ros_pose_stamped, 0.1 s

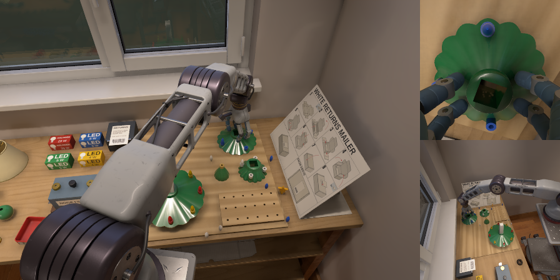R 922 -195 60, 0 0 -100, 82 57 0, 59, tips 19 -37 147, 18 37 147, -18 37 146, -18 -37 147. Base. Camera 68 -199 908, 68 10 -73, 12 -99 -2
pose: {position: {x: 0.9220, y: -0.1947, z: 0.0597}, orientation: {x: 0.462, y: 0.887, z: -0.001, w: 0.000}}
gripper: {position: 0.0585}
thumb: {thumb_x: 0.0186, thumb_y: -0.0373, thumb_z: 0.1468}
index: {index_x: 0.0184, index_y: 0.0372, index_z: 0.1468}
middle: {middle_x: -0.0184, middle_y: 0.0371, middle_z: 0.1465}
ring: {ring_x: -0.0184, ring_y: -0.0368, ring_z: 0.1468}
base: {forward: 0.0000, left: 0.0000, turn_left: 0.000}

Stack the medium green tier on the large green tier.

pose: {position: {x: 0.9222, y: -0.1947, z: 0.0592}, orientation: {x: 0.462, y: 0.887, z: -0.001, w: 0.001}}
gripper: {position: 0.0581}
thumb: {thumb_x: 0.0186, thumb_y: -0.0364, thumb_z: 0.1468}
index: {index_x: 0.0184, index_y: 0.0364, index_z: 0.1468}
middle: {middle_x: -0.0184, middle_y: 0.0363, middle_z: 0.1465}
ring: {ring_x: -0.0184, ring_y: -0.0360, ring_z: 0.1468}
base: {forward: 0.0000, left: 0.0001, turn_left: 0.000}
